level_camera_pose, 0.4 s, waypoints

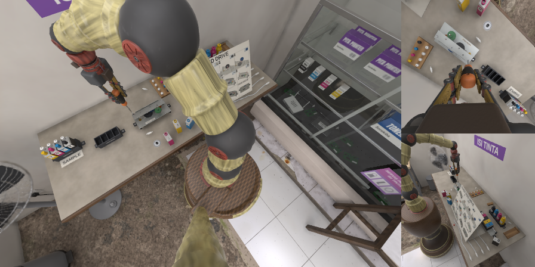R -384 562 427, 0 100 0, -27 0 -96, 31. Base. Camera 1653, -1 92 39, 100 1 0
R404640357500600500473500404031 B500500500

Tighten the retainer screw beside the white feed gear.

R404639357501600501537500407022
